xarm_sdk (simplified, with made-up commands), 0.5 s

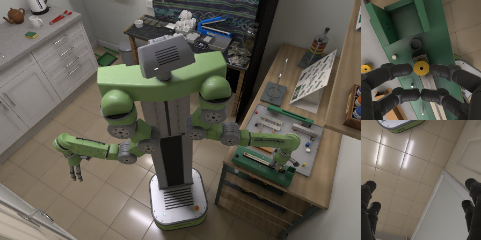R 21 -514 143, 0 0 -100, 95 -31 0, 126, tips 18 -74 147, 18 74 147, -18 74 147, -18 -74 147. L 190 582 78, 1 0 -100, 50 -86 0, 21, tips 19 18 130, 18 -19 131, -18 -8 126, -18 8 126. Base. Camera 730 -35 1341, -61 8 -79, 17 98 -4
right.set_servo_cartesian([20.9, -513.8, 143.2, 179.9, -0.1, 72.1])
right.set_gripper_position(850)
right.move_thumb(18.4, -73.9, 146.7)
right.move_index(18.4, 73.7, 146.7)
right.move_middle(-18.4, 73.7, 146.7)
right.move_ring(-18.4, -73.7, 146.7)
left.set_servo_cartesian([190.3, 581.6, 77.8, 179.9, -0.5, 30.2])
left.set_gripper_position(139)
left.move_thumb(18.7, 17.8, 130.4)
left.move_index(18.4, -18.8, 130.6)
left.move_middle(-18.4, -8.3, 126.5)
left.move_ring(-18.4, 7.7, 126.2)
base.move(0.0, 0.0, 0.0)

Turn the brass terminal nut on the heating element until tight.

right.set_servo_cartesian([21.2, -513.9, 143.1, 179.9, -0.1, 72.1])
right.move_ring(-18.4, -73.6, 146.7)
left.set_servo_cartesian([203.7, 573.2, 77.9, 179.9, -0.1, 81.4])
left.set_gripper_position(148)
left.move_thumb(18.7, 18.8, 130.3)
left.move_middle(-18.4, -17.8, 129.7)
left.move_ring(-18.4, 18.3, 130.0)
